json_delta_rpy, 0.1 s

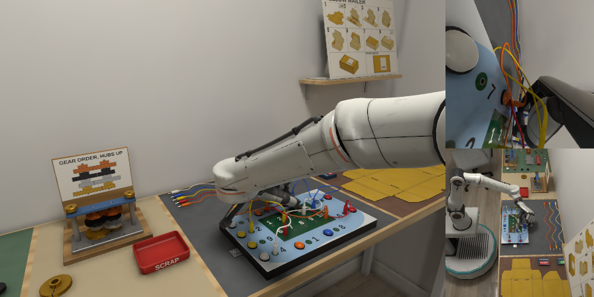R 601 -183 38, -21 -80 -57, 94 -33 12, 0, tips 22 54 154, 26 78 157, 9 62 93, -14 59 82, -31 58 75. Base. Camera 90 313 419, 84 -44 -31, -48 -88 -3

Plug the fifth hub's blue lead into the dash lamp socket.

{"arm": {"position": {"x": -0.2, "y": -0.7, "z": 2.3}, "grip": 0.02, "thumb": {"thumb_x": 0.2, "thumb_y": -2.3, "thumb_z": 0.7}, "index": {"index_x": -0.3, "index_y": 3.2, "index_z": 0.4}, "middle": {"middle_x": 0.1, "middle_y": -0.4, "middle_z": 3.8}, "ring": {"ring_x": 0.1, "ring_y": -1.0, "ring_z": 1.2}, "little": {"little_x": 0.1, "little_y": 0.2, "little_z": -1.0}}}
